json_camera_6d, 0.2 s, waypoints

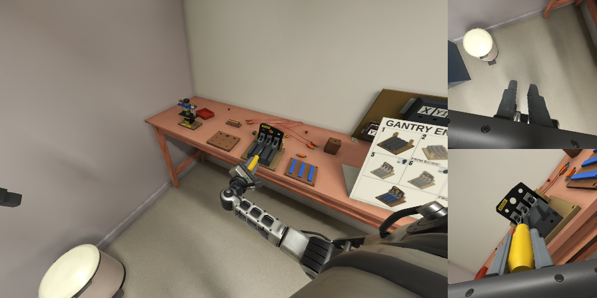R 129 59 653, 53 -55 64, 64 76 12, 25. L -370 89 245, -15 49 86, 91 -26 31, 18. Base. Camera 537, 0 -77 -64
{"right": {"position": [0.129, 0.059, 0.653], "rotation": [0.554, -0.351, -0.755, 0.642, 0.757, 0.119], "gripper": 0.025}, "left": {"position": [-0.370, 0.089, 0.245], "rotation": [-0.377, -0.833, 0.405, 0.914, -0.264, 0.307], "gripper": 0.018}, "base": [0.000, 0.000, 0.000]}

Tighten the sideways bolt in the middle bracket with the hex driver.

{"right": {"position": [0.126, 0.062, 0.650], "rotation": [0.567, -0.337, -0.752, 0.631, 0.765, 0.133], "gripper": 0.015}, "left": {"position": [-0.370, 0.089, 0.245], "rotation": [-0.377, -0.833, 0.405, 0.914, -0.264, 0.307], "gripper": 0.018}, "base": [0.000, 0.000, 0.000]}
